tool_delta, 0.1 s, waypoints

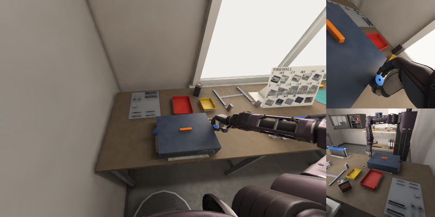R 305 558 360, 0 100 -1, -25 1 97, 28, tips 13 19 104, 20 60 105, 5 60 105, -8 34 55, -18 33 50. Base. Head -12 48. Camera 660, 0 74 67, 100 0 0

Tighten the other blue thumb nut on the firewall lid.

R500501499499500495499t500500500i500498500m500500500r500500500l500500500 B500500500 E501503
